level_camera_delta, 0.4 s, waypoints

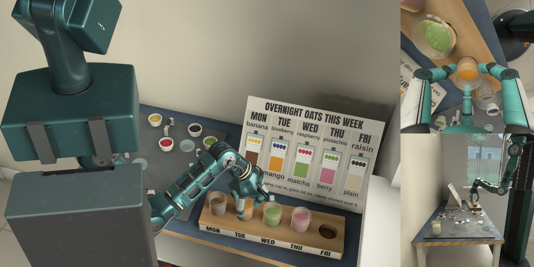R 110 1127 846, 0 100 0, -98 0 -17, 46, tips 0 -31 152, 28 16 152, -27 15 152. Base. Camera 2012, -2 70 72, 100 2 0

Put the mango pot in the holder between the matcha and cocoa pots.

R500500499500500500501t500499500i501501500m499500500 B500500500
